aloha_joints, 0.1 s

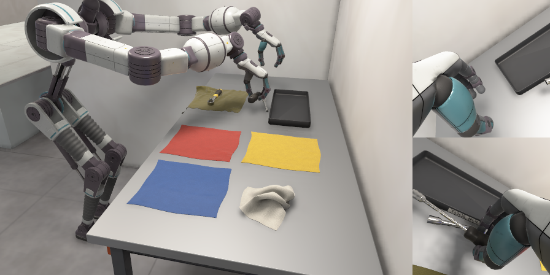R joints 110 20 -82 81 46 -80 71, 900 33 929, -1 0 -100, 99 -15 -1, 23, tips 21 40 152, 30 83 154, 6 84 154. L joints 108 47 -69 79 63 -68 29, 935 332 1005, 1 -1 -100, -100 4 -1, 50, tips 21 -23 153, 30 -93 154, 6 -93 155. Torso joints 403. Base. Camera 1040 -1446 1435, -22 87 -44, 97 24 0
[1.892, 0.829, -1.198, 1.384, 1.093, -1.181, 0.510, 0.42, 0.021, -0.023, 0.153, 0.030, -0.093, 0.154, 0.006, -0.093, 0.155, 1.926, 0.341, -1.433, 1.414, 0.802, -1.401, 1.238, 0.19, 0.021, 0.040, 0.152, 0.030, 0.083, 0.154, 0.006, 0.084, 0.154, 0.403, 0.000, 0.000, 0.000]

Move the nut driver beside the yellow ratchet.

[1.891, 0.828, -1.198, 1.383, 1.093, -1.181, 0.510, 0.42, 0.021, -0.022, 0.153, 0.030, -0.093, 0.154, 0.006, -0.093, 0.155, 1.934, 0.339, -1.423, 1.422, 0.810, -1.419, 1.237, 0.07, 0.025, 0.068, 0.142, 0.029, 0.061, 0.147, 0.007, 0.074, 0.150, 0.403, 0.000, 0.000, 0.000]
